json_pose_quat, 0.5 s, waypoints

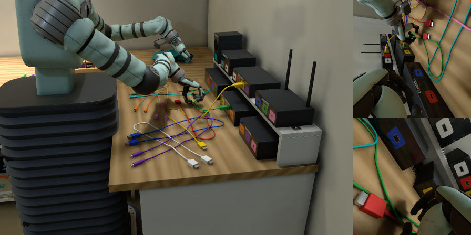R 480 60 17, 7 -26 -96, 99 -13 11, 8, tips 15 24 90, 15 54 92, 6 37 62. L 508 331 120, 60 10 -79, -17 99 -1, 7, tips 14 -25 90, 15 -54 91, 5 -36 63. Base. Camera 233 -1137 531, 13 90 -43, 99 -15 -2
{"right": {"position": [0.480, 0.060, 0.017], "rotation": [0.122, 0.751, 0.646, -0.059], "gripper": 0.008, "thumb": [0.015, 0.024, 0.090], "index": [0.015, 0.054, 0.092], "middle": [0.006, 0.037, 0.062]}, "left": {"position": [0.508, 0.331, 0.120], "rotation": [0.322, -0.080, 0.943, 0.025], "gripper": 0.007, "thumb": [0.014, -0.025, 0.090], "index": [0.015, -0.054, 0.091], "middle": [0.005, -0.036, 0.063]}, "base": [0.000, 0.000, 0.000]}

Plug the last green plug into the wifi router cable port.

{"right": {"position": [0.509, 0.012, 0.045], "rotation": [0.126, 0.704, 0.697, -0.051], "gripper": 0.007, "thumb": [0.015, 0.025, 0.090], "middle": [0.006, 0.037, 0.063]}, "left": {"position": [0.508, 0.330, 0.120], "index": [0.015, -0.054, 0.092], "middle": [0.005, -0.036, 0.062]}, "base": [0.001, 0.000, 0.000]}
